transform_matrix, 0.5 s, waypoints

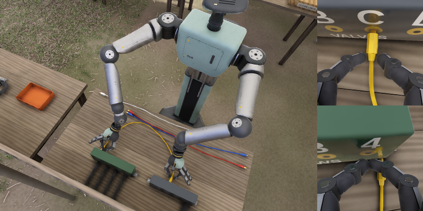R 707 -281 902, 69 -11 -72, 3 -98 17, 0, tips 0 -10 144, 23 91 138, 0 5 146, -23 91 138. L 641 154 895, 58 19 -79, 11 -98 -16, 13, tips 0 18 145, 23 -102 130, 0 -12 147, -23 -102 130. Base. Camera 941 143 2148, -46 -20 -86, -49 87 6
right matrix: 0.725 0.029 0.689 0.707 0.140 -0.985 -0.105 -0.281 0.675 0.173 -0.717 0.902; gripper: 0.000; thumb: 0.000 -0.010 0.144; index: 0.023 0.091 0.138; middle: 0.000 0.005 0.146; ring: -0.023 0.091 0.138
left matrix: 0.808 0.112 0.579 0.641 -0.001 -0.981 0.192 0.154 0.589 -0.156 -0.793 0.895; gripper: 0.013; thumb: 0.000 0.018 0.145; index: 0.023 -0.102 0.130; middle: 0.000 -0.012 0.147; ring: -0.023 -0.102 0.130
base: 0.000 0.000 0.000

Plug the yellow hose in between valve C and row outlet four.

right matrix: 0.724 0.030 0.690 0.707 0.140 -0.985 -0.104 -0.281 0.676 0.172 -0.717 0.901; gripper: 0.001; thumb: 0.000 -0.008 0.143; index: 0.023 0.090 0.139; middle: 0.000 0.002 0.145; ring: -0.023 0.090 0.139
left matrix: 0.808 0.112 0.579 0.647 -0.001 -0.981 0.192 0.155 0.590 -0.156 -0.793 0.895; gripper: 0.000; thumb: 0.000 -0.004 0.135; index: 0.023 -0.099 0.132; middle: 0.000 0.019 0.128; ring: -0.023 -0.101 0.131
